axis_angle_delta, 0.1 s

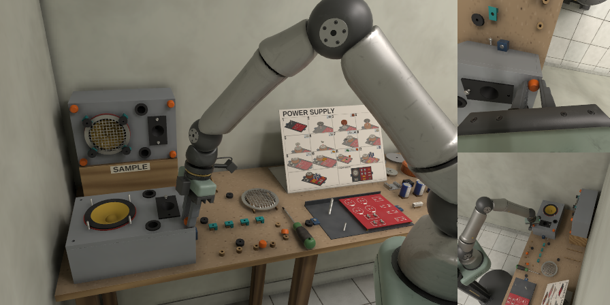R 582 -28 139, 13 16 -98, -77 64 0, 20. Base. Camera 295 597 670, 26 -85 -45, -95 -31 4

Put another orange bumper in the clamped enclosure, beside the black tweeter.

position: 0.0 -0.1 -0.1; rotation: 0.00 0.00 1.00 9.0; gripper: 0.0
base: 0.0 0.0 0.0
